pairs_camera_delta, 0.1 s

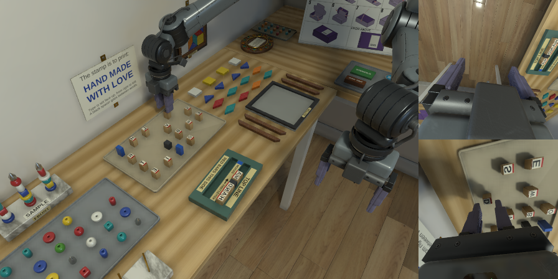R -148 -112 1045, 1 70 71, 81 41 -41, 30. L 268 100 615, 1 70 71, -80 -43 43, 94. Base. Camera 725, -1 -70 -71

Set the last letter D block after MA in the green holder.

R: position x=-1 y=+8 z=+7 rotation rx=+0.0 ry=-0.1 rz=+0.0 | L: position x=+0 y=+0 z=+0 | base forward=+0 left=+0 turn_left=+0.0
